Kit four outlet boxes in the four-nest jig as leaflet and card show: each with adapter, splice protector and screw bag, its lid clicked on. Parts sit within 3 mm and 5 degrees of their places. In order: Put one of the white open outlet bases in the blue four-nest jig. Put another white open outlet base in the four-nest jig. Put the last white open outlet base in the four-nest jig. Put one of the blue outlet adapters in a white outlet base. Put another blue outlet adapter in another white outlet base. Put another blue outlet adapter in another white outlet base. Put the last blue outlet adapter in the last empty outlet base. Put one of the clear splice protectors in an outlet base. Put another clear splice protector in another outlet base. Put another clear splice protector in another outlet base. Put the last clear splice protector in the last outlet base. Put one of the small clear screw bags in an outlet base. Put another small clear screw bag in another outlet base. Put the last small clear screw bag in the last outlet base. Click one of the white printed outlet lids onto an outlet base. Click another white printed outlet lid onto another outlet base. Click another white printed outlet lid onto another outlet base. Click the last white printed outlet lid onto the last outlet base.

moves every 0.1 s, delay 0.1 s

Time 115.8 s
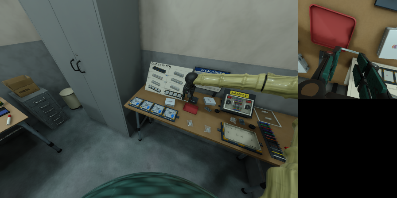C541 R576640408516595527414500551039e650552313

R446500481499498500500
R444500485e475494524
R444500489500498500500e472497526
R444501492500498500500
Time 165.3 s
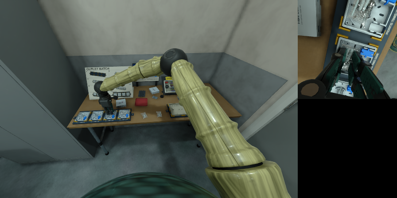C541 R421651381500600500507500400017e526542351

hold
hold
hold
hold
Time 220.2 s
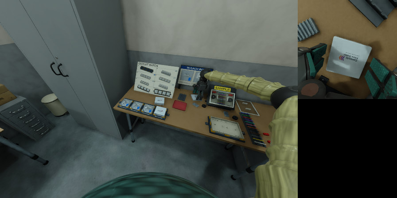C541 R618655435500600500507500600096e645570321

R500503499
R499501499
hold
R499499500500500500482
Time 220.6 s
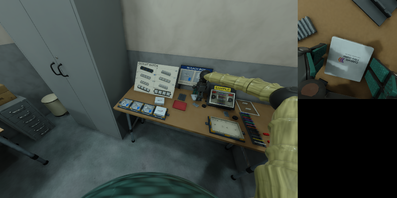C541 R618656435500600500507500600096e645570322

R500499500
hold
hold
hold
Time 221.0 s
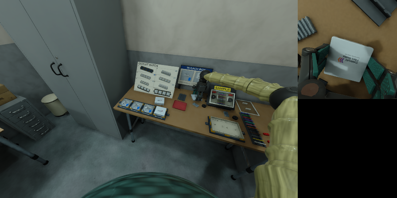C541 R618656435500600500507500600085e645570322

hold
R498487500500500500490
R496474499
R486463495500496500500
R474461491500492500500
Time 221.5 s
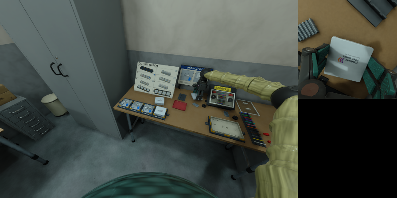C541 R617650435500600500506500600085e646566320

R461469487500488500500e501488497
R452481484499485500500e498494501
R448492482499484500500
R445496482500484500500
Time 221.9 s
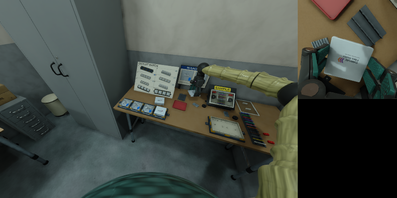C541 R600638429500600500487500599085e646562320

R445499482500483500500
R444500481499483501500
R445500482499483501500
R446500482499483500500
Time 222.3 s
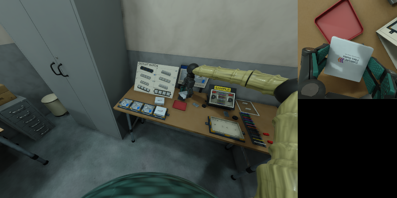C541 R576638421500600500464500593085e642559323

R445500481500483500500
R445500481500484500500
R447500482500484501500e482500515
R446500482499483501500e480501516
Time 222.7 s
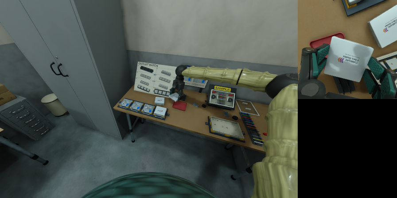C541 R553638414501600501442500581085e634558330

R446500482499483500500e477499517
R446499482500484500500e476499517
R446499482500484500500
R447500482500483501500
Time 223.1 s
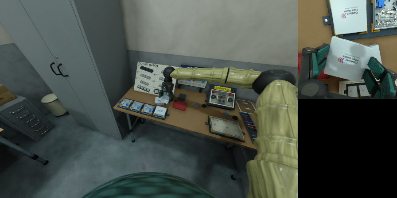C541 R530638406501600500423500564085e623557337

R448501482500484501500
R450503483500485501500
R453509484500486500500
R460515487500487500500
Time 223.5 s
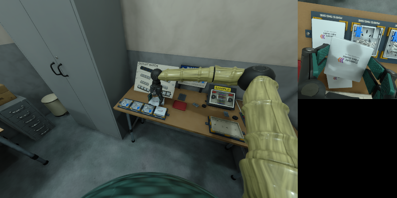C541 R508639399500600500410500545085e610557345

R473520491500491500500
R486520495500496501500
R494513497
hold
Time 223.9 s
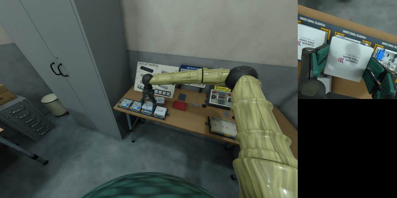C541 R498647395500600500406500534085e604560348

hold
hold
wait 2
R501500500
hold
